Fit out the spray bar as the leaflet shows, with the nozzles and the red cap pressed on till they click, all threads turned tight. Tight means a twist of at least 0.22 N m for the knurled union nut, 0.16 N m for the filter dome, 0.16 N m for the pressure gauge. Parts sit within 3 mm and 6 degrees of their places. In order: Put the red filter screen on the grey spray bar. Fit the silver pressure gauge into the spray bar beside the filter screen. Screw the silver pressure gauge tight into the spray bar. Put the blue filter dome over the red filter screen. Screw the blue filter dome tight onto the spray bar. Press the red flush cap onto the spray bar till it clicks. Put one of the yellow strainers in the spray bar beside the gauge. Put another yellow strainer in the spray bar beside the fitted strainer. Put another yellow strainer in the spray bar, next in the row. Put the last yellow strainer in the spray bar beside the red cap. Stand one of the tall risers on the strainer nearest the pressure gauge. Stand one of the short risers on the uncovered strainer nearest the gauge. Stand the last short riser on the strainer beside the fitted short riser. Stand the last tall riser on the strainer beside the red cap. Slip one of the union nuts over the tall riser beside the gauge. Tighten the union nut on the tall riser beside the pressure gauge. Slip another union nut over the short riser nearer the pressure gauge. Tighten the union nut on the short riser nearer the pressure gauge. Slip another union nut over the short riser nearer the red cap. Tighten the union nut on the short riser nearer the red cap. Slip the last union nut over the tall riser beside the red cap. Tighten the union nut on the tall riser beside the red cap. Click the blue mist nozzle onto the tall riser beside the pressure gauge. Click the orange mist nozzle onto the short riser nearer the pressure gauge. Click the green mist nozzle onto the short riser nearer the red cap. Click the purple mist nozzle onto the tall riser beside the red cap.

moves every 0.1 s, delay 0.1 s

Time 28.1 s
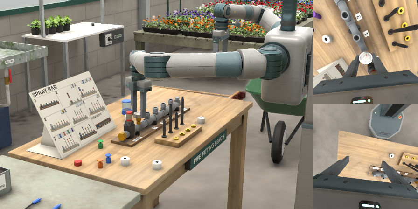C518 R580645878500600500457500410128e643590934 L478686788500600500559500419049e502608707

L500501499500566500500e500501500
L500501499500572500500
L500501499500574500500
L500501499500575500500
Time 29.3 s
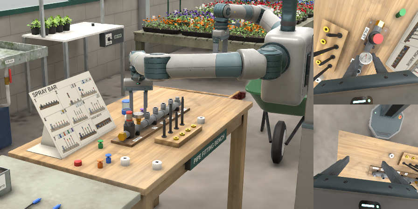C518 R580645878500600500457500410128e643590934 L478687788500600500401500511049e502608707

L501501500500576500500
L501502500500576500500
L501502500500576500500
L501502500500575500500e500501501
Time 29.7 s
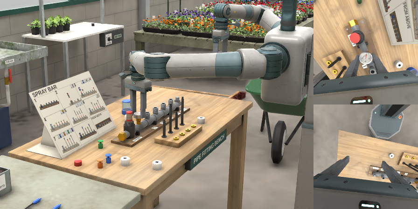C518 R580645878500600500457500410128e643590934 L478687788500600500442500581049e502608707

L502502500500575500500
L502502500500575500500
L502502500500576500500e500502501
L502502499500572500500
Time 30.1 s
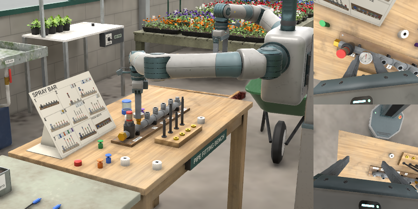C518 R580645878500600500457500410128e643590934 L478687788500600500521500598049e502608707

L502502499500564500500
L502502499500549500500
L501502499500530500500
L501502499500515500500
